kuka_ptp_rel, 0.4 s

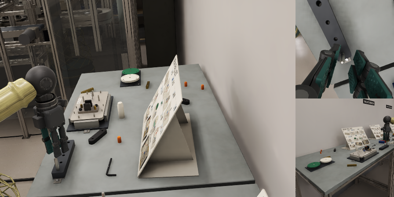R joints 118 113 76 120 -94 -106 -13, 386 -697 105, 1 0 -100, 36 -93 0, 27. Torso joints 612. Base. Camera 227 -1653 672, 42 80 -42, 86 -50 -8

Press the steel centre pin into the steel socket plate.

PTP_REL {A1 -0.01, A2 -0.17, A3 -0.11, A4 0.18, A5 0.07, A6 0.12, A7 0.37}
